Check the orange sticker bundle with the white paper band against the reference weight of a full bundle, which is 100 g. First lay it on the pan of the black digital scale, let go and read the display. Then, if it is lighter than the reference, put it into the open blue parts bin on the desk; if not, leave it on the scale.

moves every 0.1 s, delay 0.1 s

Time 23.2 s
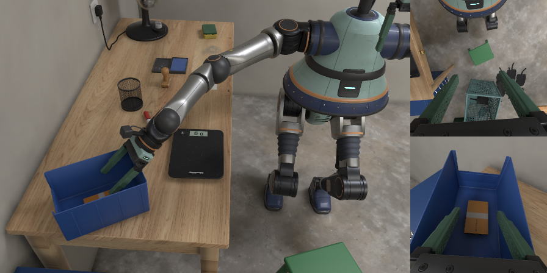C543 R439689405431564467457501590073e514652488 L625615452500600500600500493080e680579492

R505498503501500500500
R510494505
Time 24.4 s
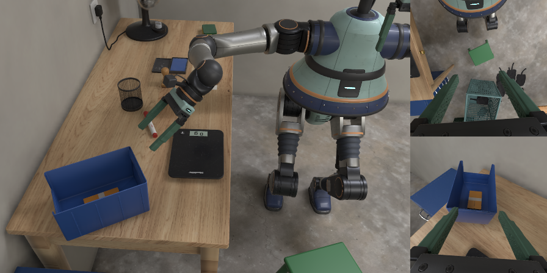C543 R468660424430564467457500590080e503646510 L625615452500600500600500493080e680579492

R514483512
R509489508
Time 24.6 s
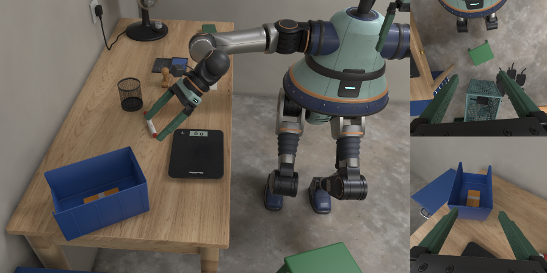C543 R471656427430564468457499590080e503645511 L625615452500600500600500493080e680579492

R504495504
hold
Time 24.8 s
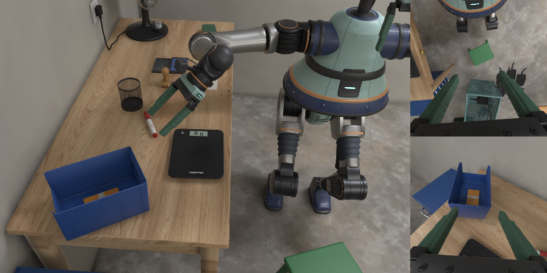C543 R472655428430564468457499590080e503644511 L625615452500600500600500493080e680579492

R500500500
hold
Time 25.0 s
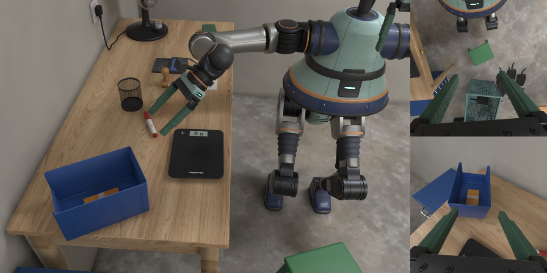C543 R472655428430564468457499590080e503644511 L625615452500600500600500493080e680579492

hold
hold
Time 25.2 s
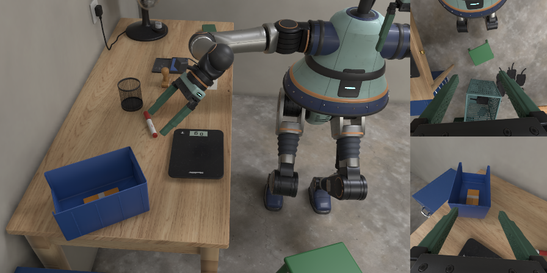C543 R472655428430564468457499590080e503644511 L625615452500600500600500493080e680579492

hold
hold
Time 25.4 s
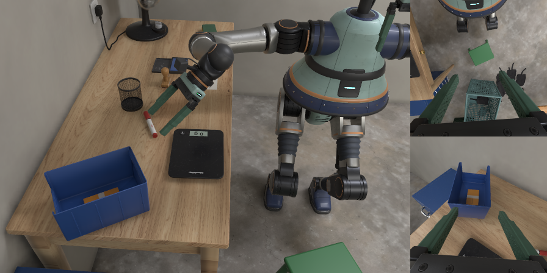C543 R472655428430564468457499590080e503644511 L625615452500600500600500493080e680579492

hold
hold
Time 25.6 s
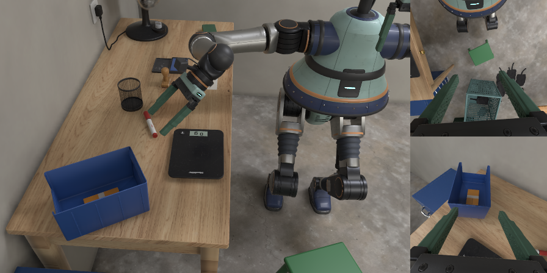C543 R472655428430564468457499590080e503644511 L625615452500600500600500493080e680579492

done
